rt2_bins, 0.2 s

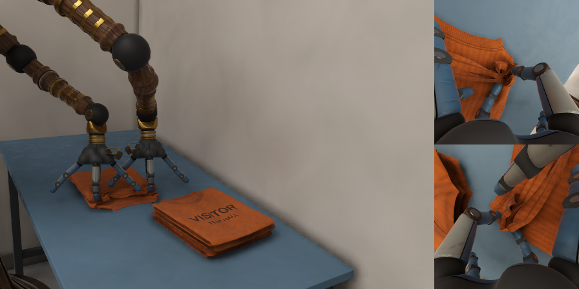R 376 -542 844, -16 -20 -97, 76 60 -25, 39, tips 0 -29 179, 144 0 159, 0 29 179, -139 0 164. L 205 -429 843, -20 -16 -97, -76 -60 25, 39, tips 0 29 179, 146 0 157, 0 -29 179, -146 0 157. Base. Camera -888 -1378 1489, 87 39 -30, 43 -90 7

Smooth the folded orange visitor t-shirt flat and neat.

0 125 123 128 125 129 129 205 128 128 128 128 128 128 128 128 128 128 128 128 125 123 128 126 130 128 205 128 128 128 128 128 128 128 128 128 128 128 128 128 128 128
